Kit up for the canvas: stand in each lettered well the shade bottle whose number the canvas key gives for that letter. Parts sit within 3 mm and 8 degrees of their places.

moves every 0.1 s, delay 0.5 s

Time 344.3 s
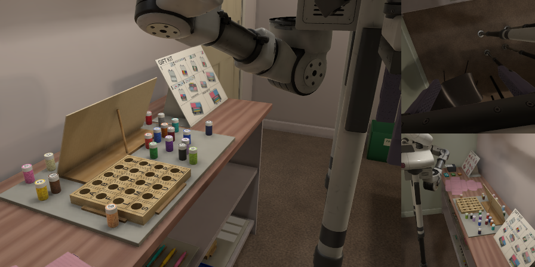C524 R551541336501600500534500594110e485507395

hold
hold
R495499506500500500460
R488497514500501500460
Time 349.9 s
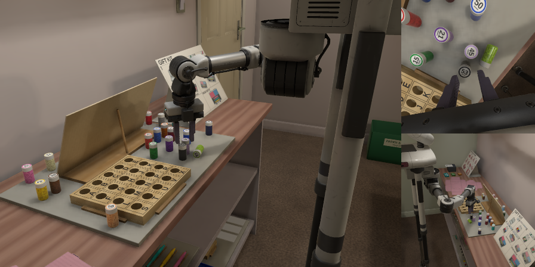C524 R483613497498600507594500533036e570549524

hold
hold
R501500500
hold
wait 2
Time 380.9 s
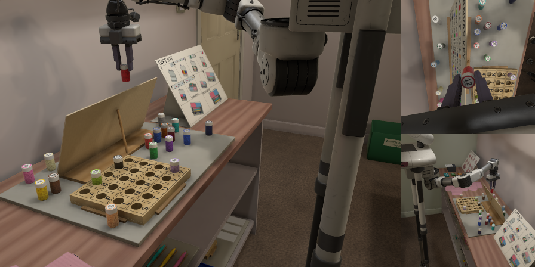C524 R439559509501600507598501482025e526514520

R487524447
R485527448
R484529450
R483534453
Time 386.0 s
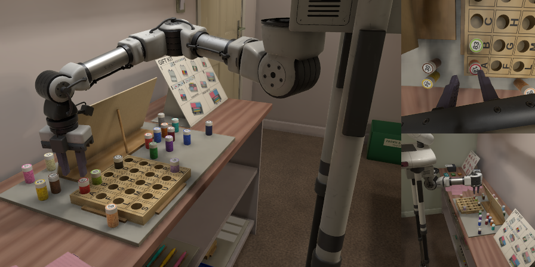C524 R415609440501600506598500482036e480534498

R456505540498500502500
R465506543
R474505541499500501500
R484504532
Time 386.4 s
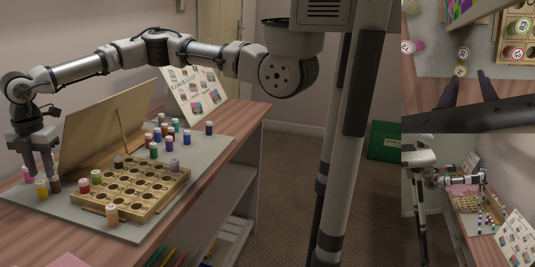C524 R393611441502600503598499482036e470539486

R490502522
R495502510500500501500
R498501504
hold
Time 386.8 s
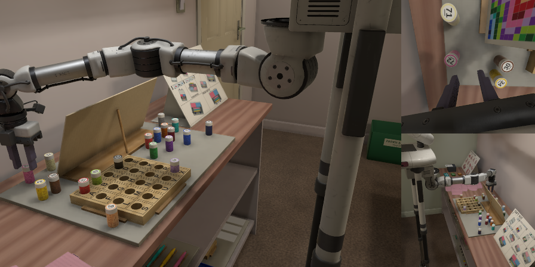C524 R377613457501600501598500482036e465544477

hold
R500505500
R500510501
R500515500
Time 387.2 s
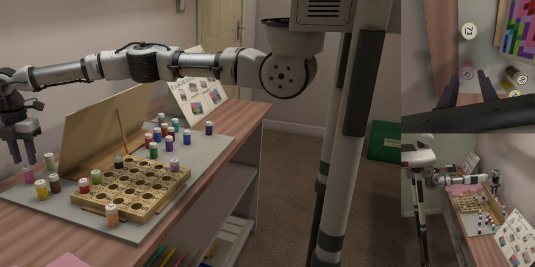C524 R373614464500600500598500482036e463546472

R500515500500500500484
R500511500
R500506501
hold
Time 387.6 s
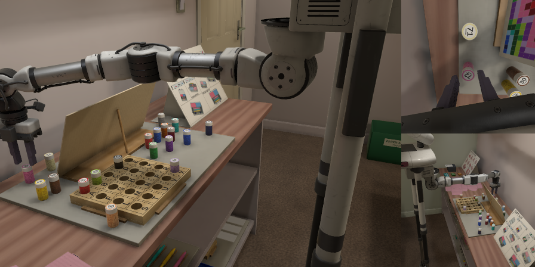C524 R373615464500600500598500482036e463547473

hold
hold
hold
R502491497500500500492
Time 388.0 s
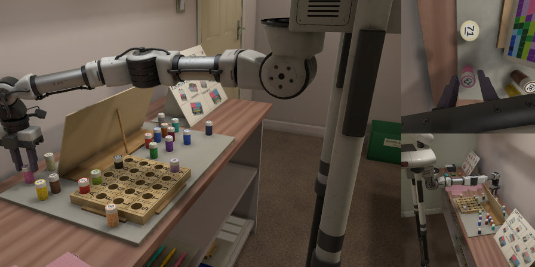C524 R373620464500600500598500482034e463550472

R503481493
R506471488
R509468481
R514468472
R519472465
R528480460
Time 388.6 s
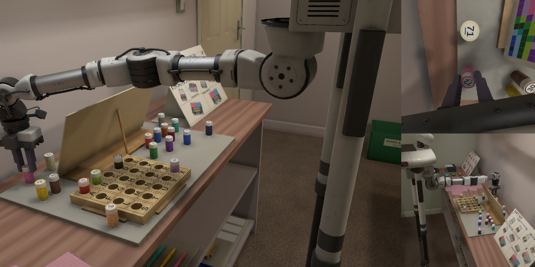C524 R373619464500600500598500482025e463549472

R535487458
R543493460
R548496466
R554499477
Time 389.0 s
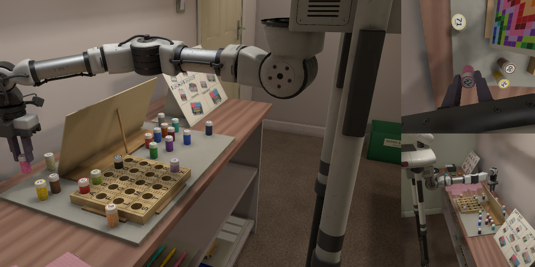C524 R376609459499600500598501482025e465542477

R558500489
R559500501
R558501510499500499500
R555506518
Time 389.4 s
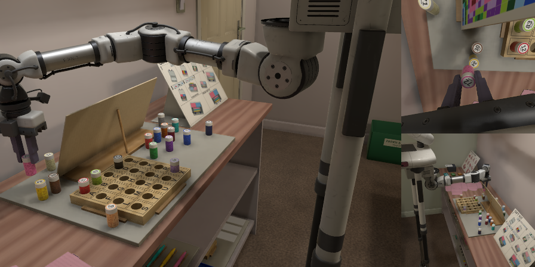C524 R390601440500600501598501482025e469535484

R549512522
R540520522
R530526519
R519525512
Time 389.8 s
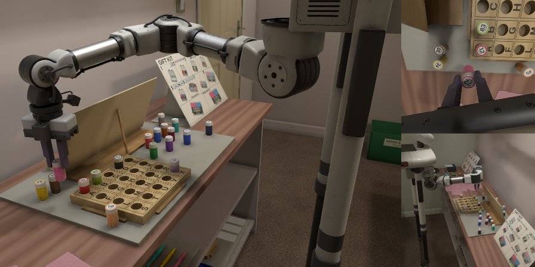C524 R413600435499600501598501482025e479531496

R510518507
R504509502
R501503501
hold
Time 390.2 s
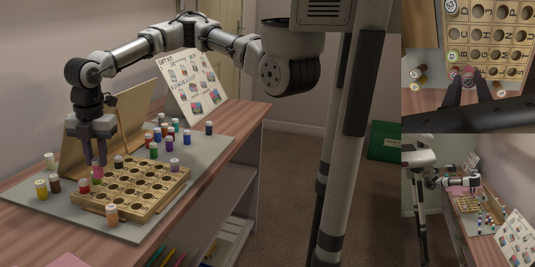C524 R431604442500600500598500482025e493530509

hold
hold
R500500500
R500502500
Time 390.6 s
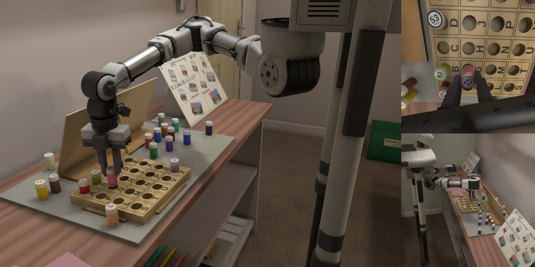C524 R439613446500600500598500482025e497533512

R499504500
R499505500
R500505500
R500505500
R500506499
R500506499
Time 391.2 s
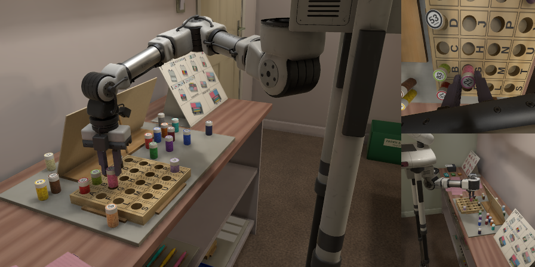C524 R439613446500600500598500482025e497533512

R500505500
R500505500
R500505500
R500504500
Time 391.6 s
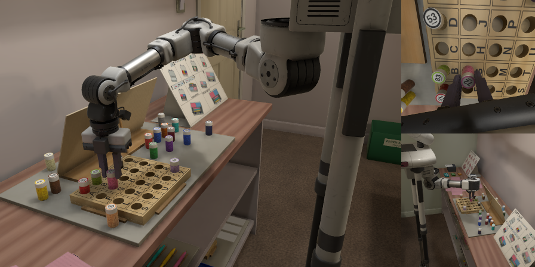C524 R438615446500600500598500482025e496535512

R500502500500500500511
R500501500
hold
hold
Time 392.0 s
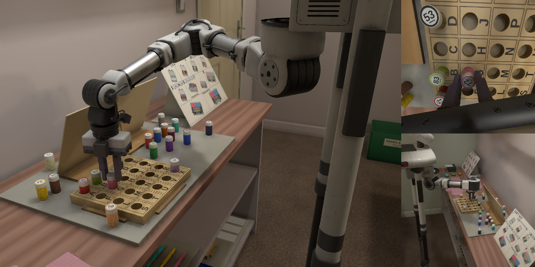C524 R438617446500600500598500482025e496536512

hold
hold
R500490500
R499480500e504492502
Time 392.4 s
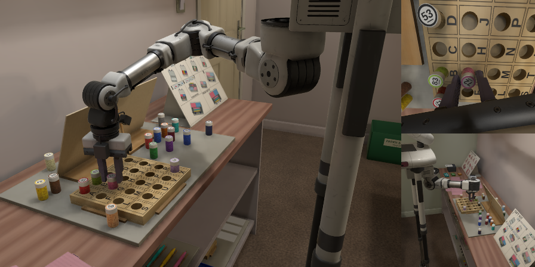C524 R438618446500600500598500482036e496536512

R497477499e502493501
R493482496e497493497
R485490491500500500500e487495490
R475496485e479502485
R465500481
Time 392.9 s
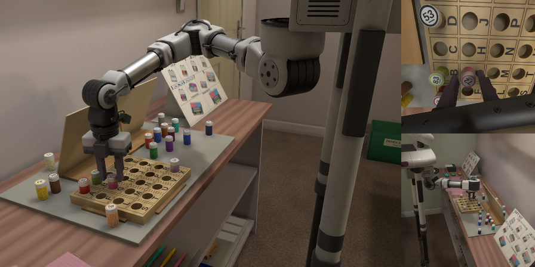C524 R438616446500600500598500482036e496536512

R458502479
R452502479
R447502481
R443503486
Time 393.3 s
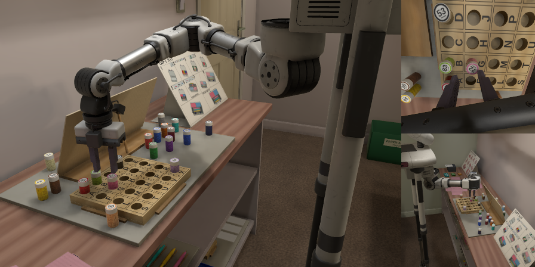C524 R434610444500600500598500482036e494533510

R441503494
R443503508
R447503522
R456503537
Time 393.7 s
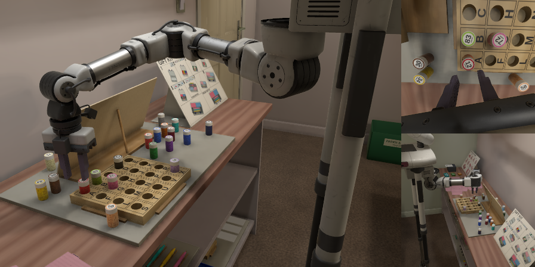C524 R417610435501600500598499482036e481536500

R467503549
R479502557501500501500
R488502560
R494503559
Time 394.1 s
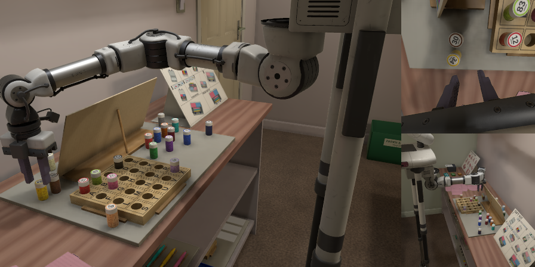C524 R394611435501600500598499482036e469540485

R498503555
R501503549
R503502541
R503501530
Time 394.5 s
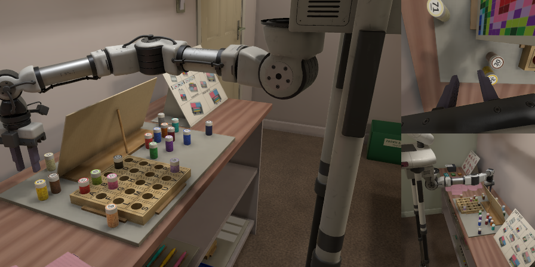C524 R381612454500600500598500482036e467543481

R502501520
R501501510
hold
hold
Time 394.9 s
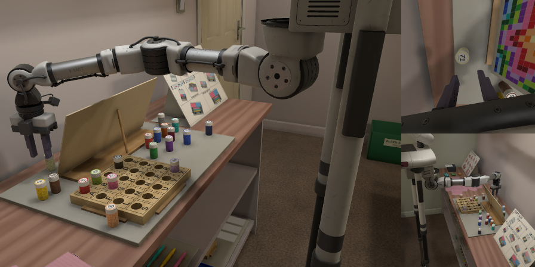C524 R381614475500600500598500482036e470545486

R500505499
R500510499
R500514499
R500514500500500500484
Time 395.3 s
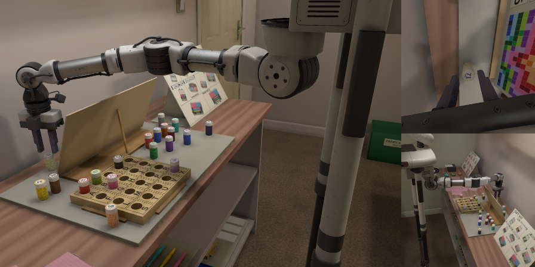C524 R381614483500600500598500482036e471545488

R500511500
R500506500
hold
R500502500
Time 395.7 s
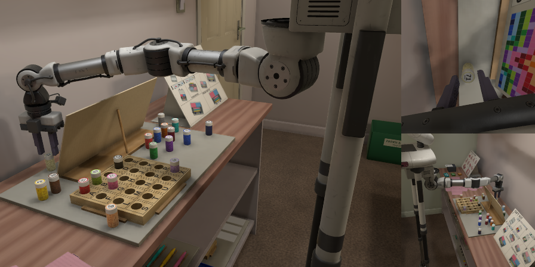C524 R381616482500600500598500482036e471546488

hold
R500502500500500500493
hold
hold
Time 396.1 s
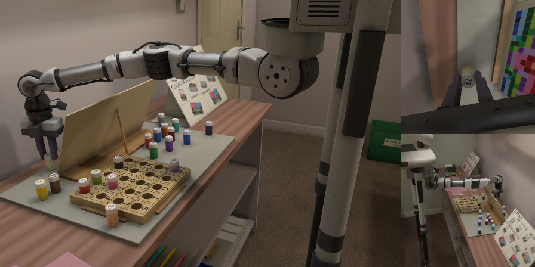C524 R381620483500600500598500482026e471548488

R500492497
R500481493
R499469485
R500464477
R501465464
R504470453
R509480446
R515489444
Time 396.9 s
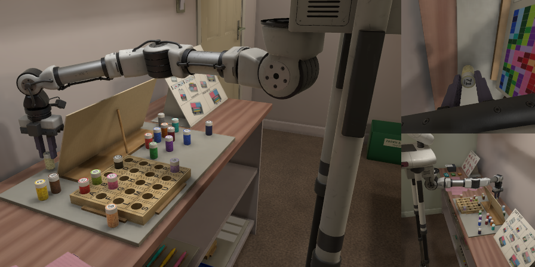C524 R381618482500600500598500482025e471546488

R524496446
R531498450
R540498458
R548498466
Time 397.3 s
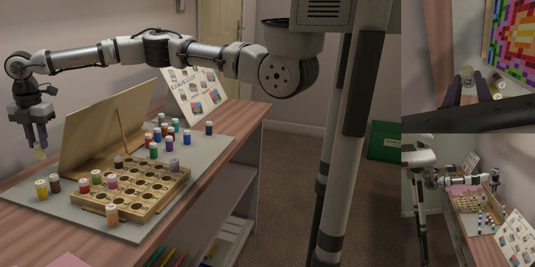C524 R382603468499600500598501482025e471539487

R554497476
R557496484499500499500
R557500492
R555507498
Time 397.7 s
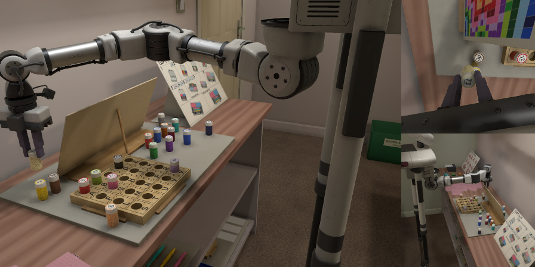C524 R391600446499600501598501482025e471535487

R547522502
R537533503
R522532503
R509522502
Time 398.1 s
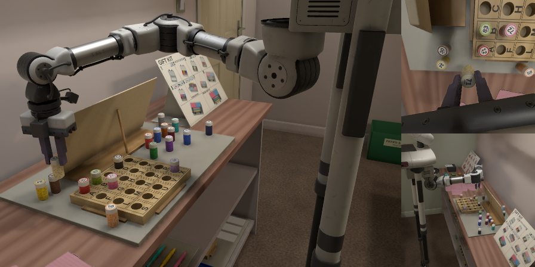C524 R412599435499600501598501482025e478530496

R502511500
hold
hold
hold
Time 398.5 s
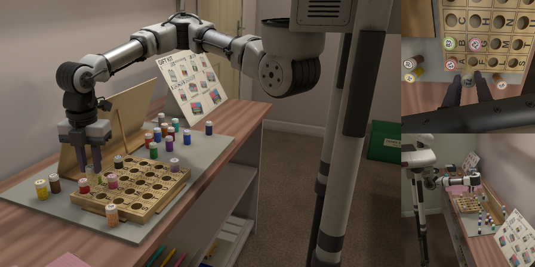C524 R431606435500600500598500482025e487531504

hold
hold
R500502501
R500505501
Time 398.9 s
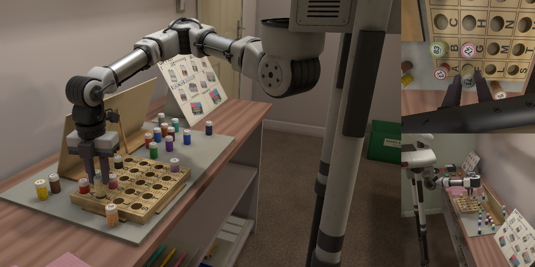C524 R434612435500600500598500482025e487534505

R500507501
R500506500
R500506500
R500506500
R500506500
R500506499
R500505500
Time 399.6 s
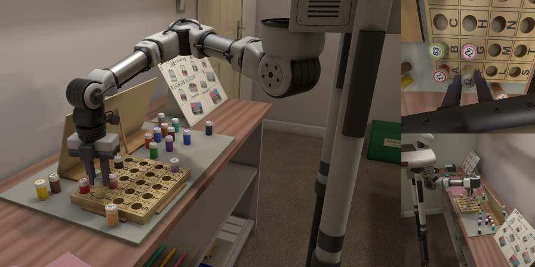C524 R433614436500600500598500482025e487535505

R500504500500500500511
hold
hold
hold
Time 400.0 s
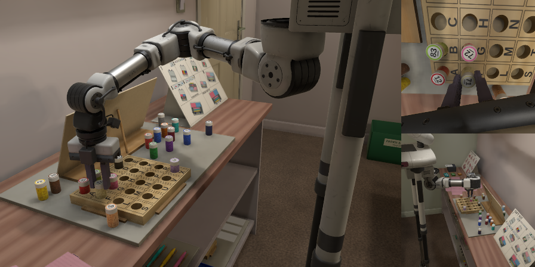C524 R433617436500600500598500482025e487536505

hold
hold
R500500500
hold
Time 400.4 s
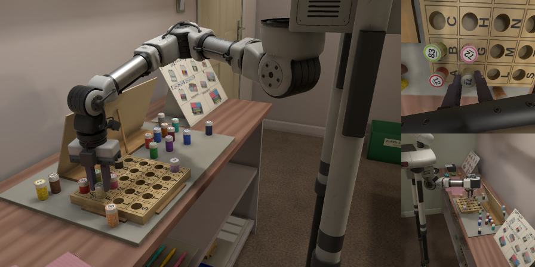C524 R433618436500600500598500482029e487537505

hold
R500489500
R499479500
R494476501501501500500
R487481502503502500500
R473489506506503499500
R459497510508505498500
R450504516510507497500
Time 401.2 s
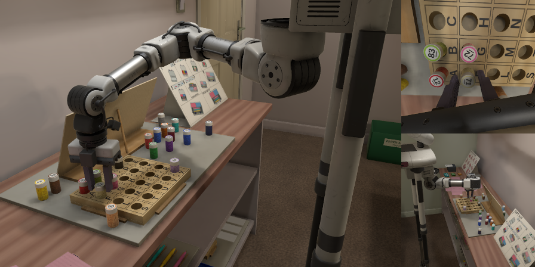C524 R434617435501600500598500482036e487536505

R447507522511507497500
R449508527512507498500
R454509529511507498500
R467508524509505498500
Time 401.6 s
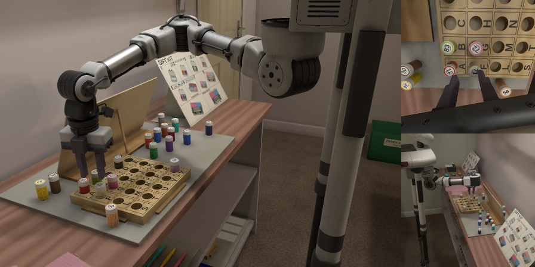C524 R430609436500600503598500481036e484531502

R480505516505503499500
R491502508503501500500
hold
hold
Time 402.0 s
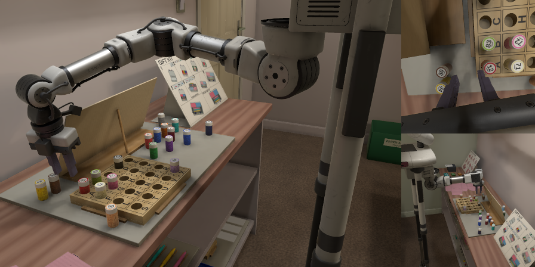C524 R408611444506598518596499471036e473533489

hold
R500506500
R500512500
R500517499
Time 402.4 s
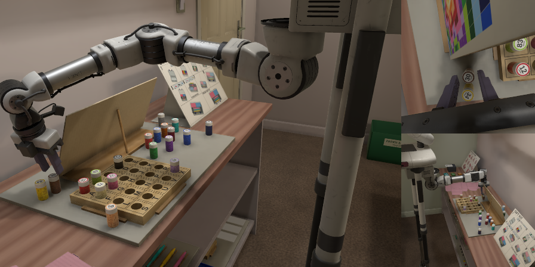C524 R398613451510596525594500465036e468536482

R500516499500500500484
R500511500
R500506500
R500503500
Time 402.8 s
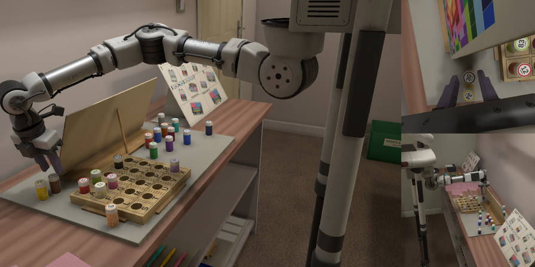C524 R398613451509596526594500466036e468536481

hold
hold
R500502500500500500492
hold
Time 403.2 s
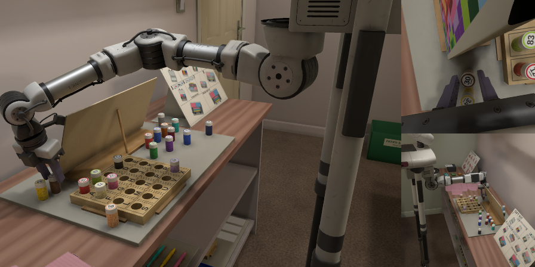C524 R398620451510596526594500466030e467539481

hold
R503494499
R505484497499499500500
R510473494499497500500
R515469491500495500500
R523469488500493500500
R530472486500491499500
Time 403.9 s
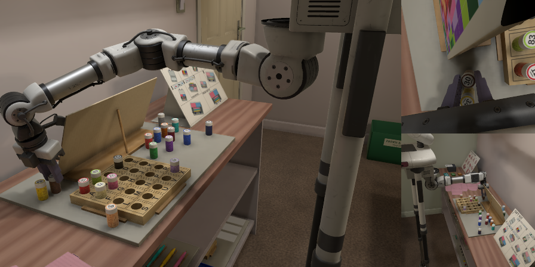C524 R398620451509596526594500466025e467539481

R540477489500488499500
R548483494500486499500e523482525
R552489508500485499500e531485533
R550494523500484499500
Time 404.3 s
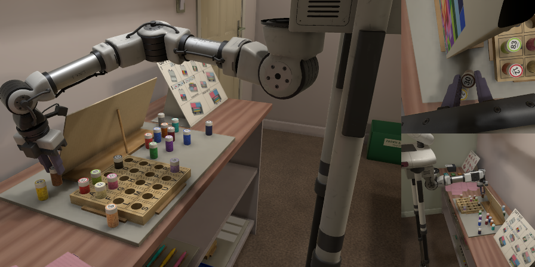C524 R402611449508596526595501469025e469533484

R543497538500484499500
R534497548500484499500
R525495554499484499500
R519494556500484499500
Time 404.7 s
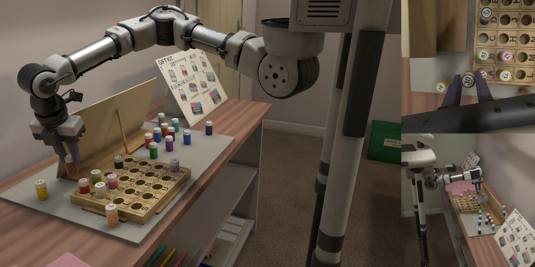C524 R417601445504596527599501485025e477524491

R513498550500486500500
R508507542500488500500
R505524533500491500500
R503536525501493500500
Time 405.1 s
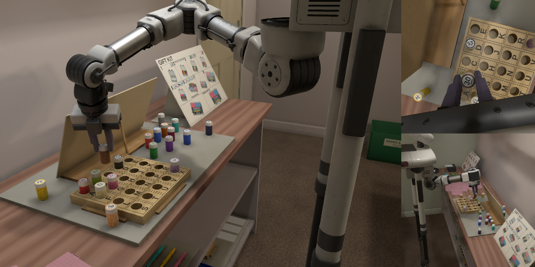C524 R434599458497596528600500508025e494519507

R502534514
R501523506
R500511501500500500500
R500504500
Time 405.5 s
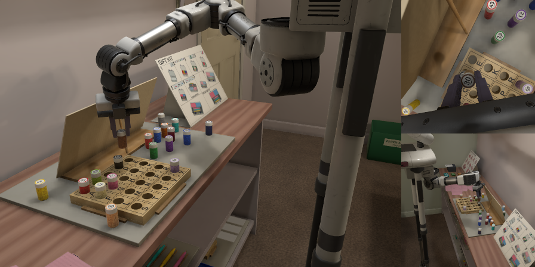C524 R440599478492596526596500528025e513517517

hold
hold
R500500499
R500502499
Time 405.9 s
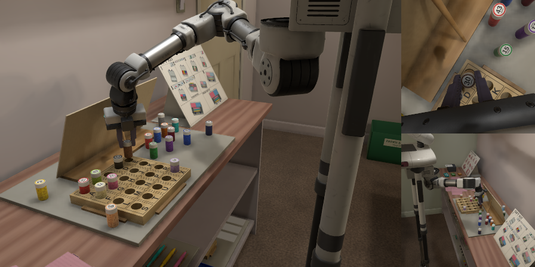C524 R441611485490596527594500534025e515524520

R500504499
R500505499
R499505500
R499505500
R500505500
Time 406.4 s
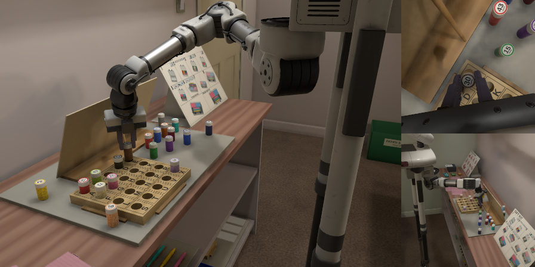C524 R441612485490596526594500534025e515524520

R500505500
R500506500
R500506500
R500505500
